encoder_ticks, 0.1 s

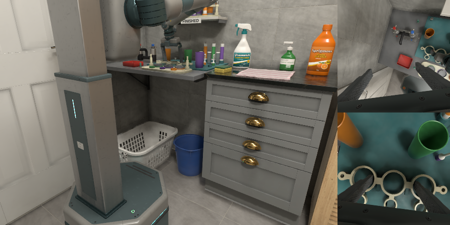R joints 105 9 -114 98 -94 66 91, 624 35 900, 26 0 -97, -1 -100 0, 124. L joints 158 28 -127 94 130 -103 70, 497 264 1334, 7 31 -95, 42 -87 -25, 128. Torso joints 664. Base. Camera -654 -836 1093, 76 55 -35, 58 -81 -1
3243,2145,749,3164,979,2799,3081,124,3850,2365,598,3123,3529,873,2840,128,664,0,0,2048

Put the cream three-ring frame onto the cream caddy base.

3243,2145,749,3165,980,2800,3082,108,3850,2365,598,3123,3529,873,2840,128,664,0,0,2048
